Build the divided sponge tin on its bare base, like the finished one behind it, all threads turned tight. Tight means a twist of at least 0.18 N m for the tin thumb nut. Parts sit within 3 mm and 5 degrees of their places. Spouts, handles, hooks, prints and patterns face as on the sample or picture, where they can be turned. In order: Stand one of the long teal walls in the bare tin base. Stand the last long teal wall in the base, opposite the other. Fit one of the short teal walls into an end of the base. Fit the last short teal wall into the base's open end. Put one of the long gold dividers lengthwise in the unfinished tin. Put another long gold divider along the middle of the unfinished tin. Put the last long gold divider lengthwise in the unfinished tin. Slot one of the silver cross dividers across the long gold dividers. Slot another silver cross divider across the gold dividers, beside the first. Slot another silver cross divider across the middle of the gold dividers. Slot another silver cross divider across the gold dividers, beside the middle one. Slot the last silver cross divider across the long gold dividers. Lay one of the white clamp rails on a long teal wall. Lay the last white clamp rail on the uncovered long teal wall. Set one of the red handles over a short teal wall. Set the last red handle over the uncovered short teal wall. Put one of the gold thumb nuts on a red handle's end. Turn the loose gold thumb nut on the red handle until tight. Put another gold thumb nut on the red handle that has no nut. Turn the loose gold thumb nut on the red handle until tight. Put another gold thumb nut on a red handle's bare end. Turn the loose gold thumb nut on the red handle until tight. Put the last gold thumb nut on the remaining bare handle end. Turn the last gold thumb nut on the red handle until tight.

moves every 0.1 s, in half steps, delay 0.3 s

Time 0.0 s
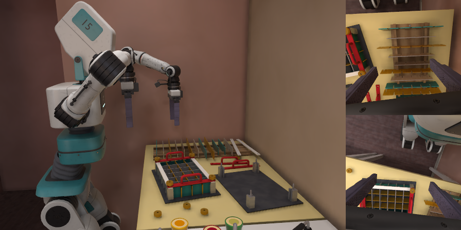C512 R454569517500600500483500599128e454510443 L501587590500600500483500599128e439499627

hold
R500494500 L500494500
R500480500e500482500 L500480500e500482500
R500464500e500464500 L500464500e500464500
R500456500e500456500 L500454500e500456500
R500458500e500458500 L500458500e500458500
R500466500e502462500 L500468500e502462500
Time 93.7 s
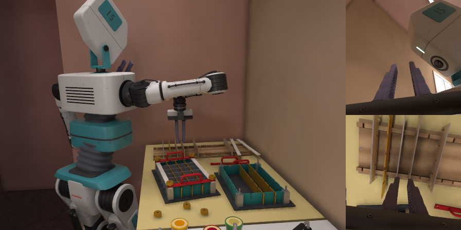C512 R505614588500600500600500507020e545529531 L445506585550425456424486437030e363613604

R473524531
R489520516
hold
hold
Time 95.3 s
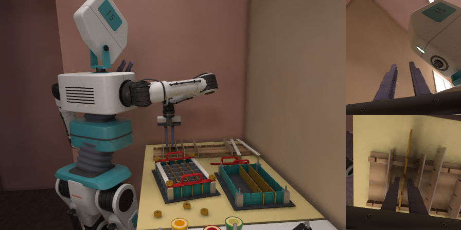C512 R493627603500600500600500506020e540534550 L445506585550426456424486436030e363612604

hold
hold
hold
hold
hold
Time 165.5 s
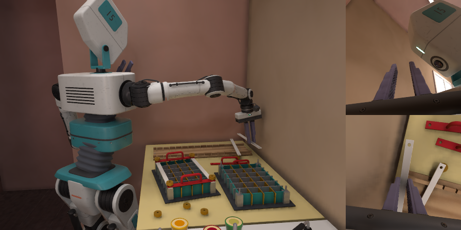C512 R605616585515599501402515484017e545533530 L445506585550425456424486437030e363613604

R494490399499502506500
R494494399499502504500
R492498396499502504500
R492498396499504504500
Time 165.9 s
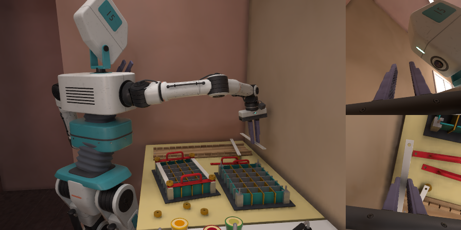C512 R603612563511599500402511486017e545533508 L445506585550426456424486437030e363613604

R494500399499504504500
R494500399499502506500
R494500397
R494500397499502504500
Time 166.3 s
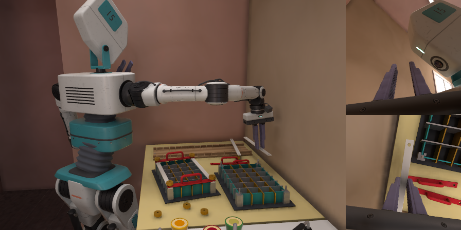C512 R601611541509600500401509488017e540538490 L445506585550426456424486437030e363613604

R492500398499504504500
R492502398499502504500
R494504397499502504500
R494504399499502504500
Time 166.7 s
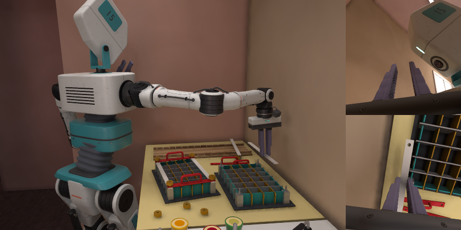C512 R600611518505600500401505489017e533545478 L445506585550426456424486437030e363613604

R493508405497502504500
R493512415499502504500e480514480
R496516440499502504500e491514492
R499520465499502504500
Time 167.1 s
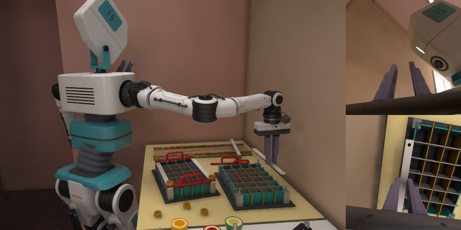C512 R598613496502600500400502490017e527548470 L445506585550426456424486437030e363613604

R499514484
hold
hold
hold
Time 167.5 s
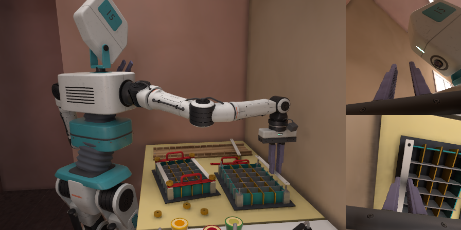C512 R598616487500600499400500492017e525550469 L445506585550426456424486436030e362612604

hold
R500500502500502500500
R499504504
R499506504
R500508502
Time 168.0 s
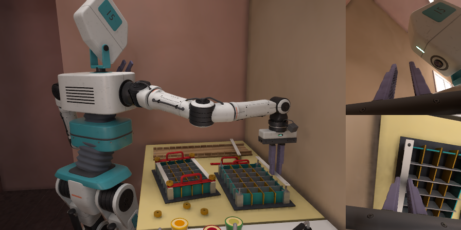C512 R598616487500600499400500493017e525550468 L445506585550426456424486436030e363612604

R500508500500500498500
R500510500
R500510500
R500508500
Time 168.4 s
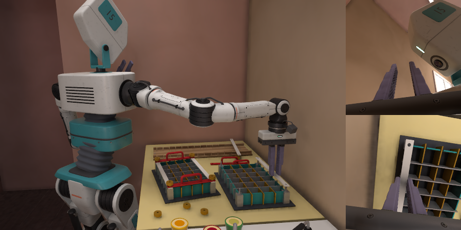C512 R598618487500600499400500493017e525550468 L445506585550426456424486437030e363612604

R500508500
R500508500
R500508500
R500510500
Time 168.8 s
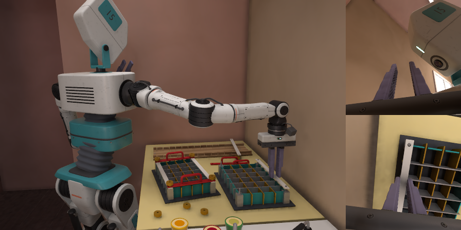C512 R598620487501600499400501493016e525550468 L445506585550426456424486437030e363612604

R500510500
R500508500
hold
R500504500
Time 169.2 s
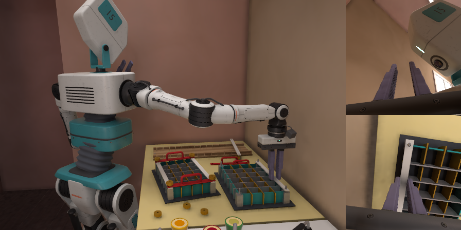C512 R598622487501600499400501493016e525550468 L445506585550426456424486436030e362612604

hold
R500500500
hold
hold
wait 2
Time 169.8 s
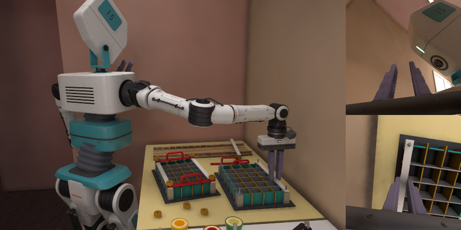C512 R598622487501600499400501493016e525550468 L445506585550426456424486436030e362612604

hold
R500500500500500500513
hold
hold
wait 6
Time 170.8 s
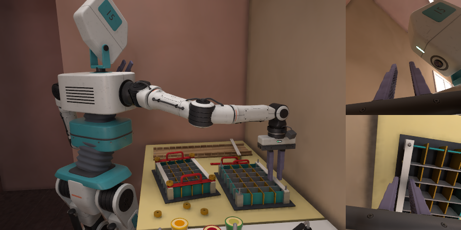C512 R598622487501600499400501493029e525550468 L445506585550425456424486436030e363612604

R501486506
R499468516500502500500
R496464542
R492470570500502502500
R490478590500504502500
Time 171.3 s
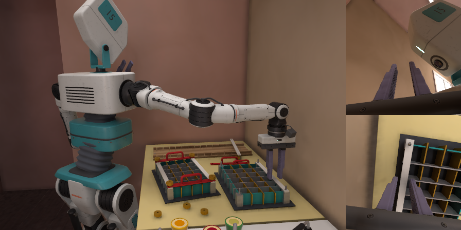C512 R598619489501600499400501493029e525550468 L445506585550426456424486436030e363612604

R488484598
R488490600500504500500
R490494602502504500500
R489498604
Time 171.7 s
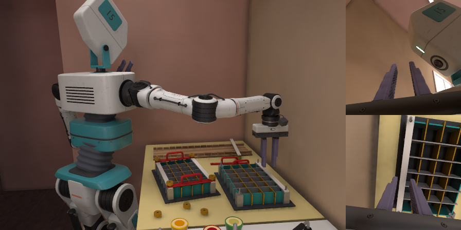C512 R596614507500600499400500495029e529547472 L445506585550425456424486436030e363612604

R487500604502502500500
R488500602502504500500
R490498602
R490500602500502500500
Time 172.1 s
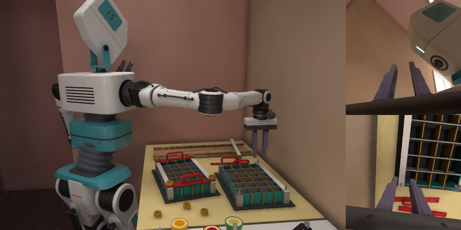C512 R593613529500600499400500498029e536542481 L445506585550425456424486436030e363612604

R490500602500504500500e527472571
R488500602502504500500e524470574 Le500500500
R490500602502504500500
R492502602
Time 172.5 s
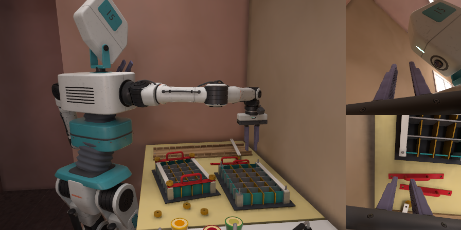C512 R590613554500600499400500501029e542536496 L445506585550426456424486436030e362612603

R490506602502502500500
R488510602502504500500
R488516598
R490528590502502498500
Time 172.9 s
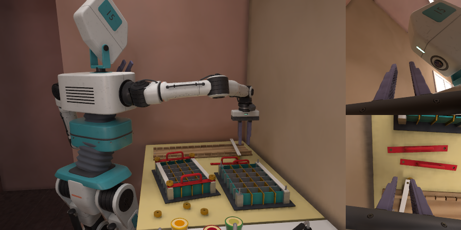C512 R588614574499600499400500503029e546532515 L445506585550425456424486436030e363612604

R493538576502502498500
R496540548
R498538522500502500500
R501524506
